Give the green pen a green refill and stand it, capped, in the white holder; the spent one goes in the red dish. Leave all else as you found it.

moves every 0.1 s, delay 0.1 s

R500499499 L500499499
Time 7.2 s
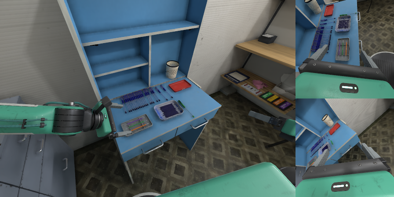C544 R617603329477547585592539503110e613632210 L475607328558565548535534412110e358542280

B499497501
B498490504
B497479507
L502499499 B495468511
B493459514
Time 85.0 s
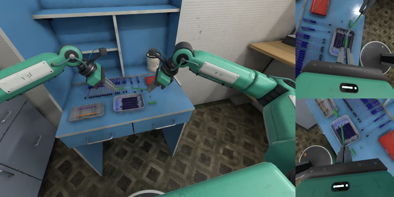C544 R500593362444583506512500599004e614574330 L461593361554583514525500403007e365562289

R497499514501482500500
R495500514500483500500
R494500514500483500500
R494499513500483500500
R496499508501489500500
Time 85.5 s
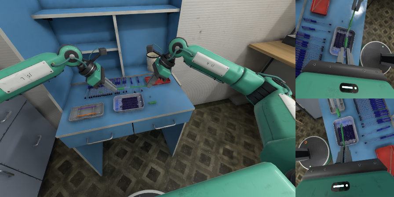C545 R498593369445583489481500598004e606575334 L461593360554583514525500403007e365562289

hold
R500499499
R500499499500500500500
hold
hold
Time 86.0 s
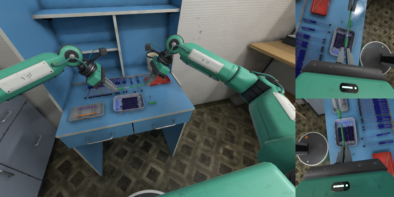C544 R497593371446583486474500597004e605575335 L461593360554583514525500403007e365562289

R494499498
R486499495
R478500493
R473500492
R469500491
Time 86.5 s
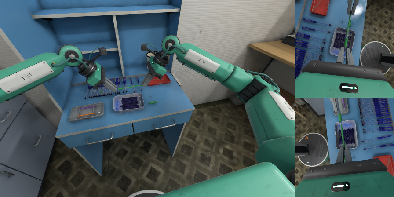C545 R492593370446583486474500597004e601576337 L461593360554583514525500403007e365562289

R468499491
R473499492
R480499494
R489499496
hold
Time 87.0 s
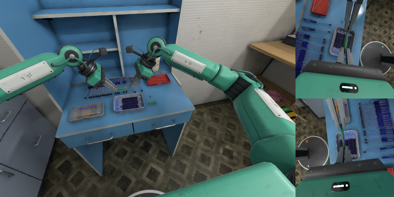C545 R477593366446583486474500597004e590576342 L461593360554583514525500403007e365562289

hold
hold
hold
R500499499500500500516
hold
hold
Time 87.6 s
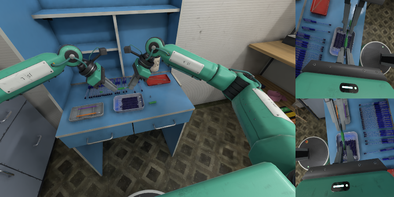C545 R477593366446583486474500597020e590576342 L461593360554583514525500403007e365562289

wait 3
R502499499
R509496501
R517494503
R524493506501499500500
R526493506502496499500
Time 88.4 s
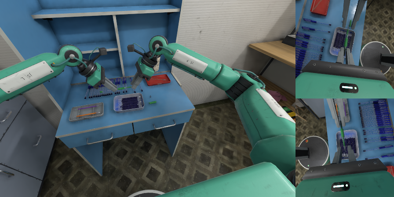C545 R483591367446583486474499597020e594575340 L461593360554583514525500403007e365562289

R521496506503491498500
R512501504505486497500
R508505504507480495500 L500499499501500496500
R509507504509476494500 L500498499502500491500
R509507505510474494500 L499498499504500485500
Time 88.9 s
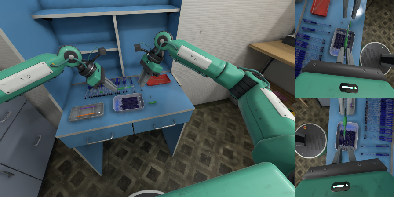C545 R490592370456588481448492585020e594573341 L461593360559580515525500403007e364564288

R509507505510474494500 L500497500506500481500
R509507505510474494500 L500497499507500477500e487534478
R510508506510473494500 L500496499507500474500
R510507507510474494500 L499495499507500472500
R510507507510474493500 L498495499507500472500
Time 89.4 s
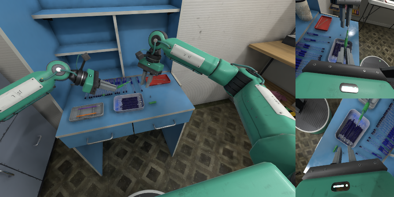C544 R495597373473594481416487553020e590571342 L461592360583552521525500403007e358577279

R509507507510473493500 L497495500507500475500
R510507507510473494500 L498496500506500478500
R510507508510473494500 L499497499505500483500
R510507508510474494500 L500498498503500489500
R508508507509476494500 L500497499502500494500
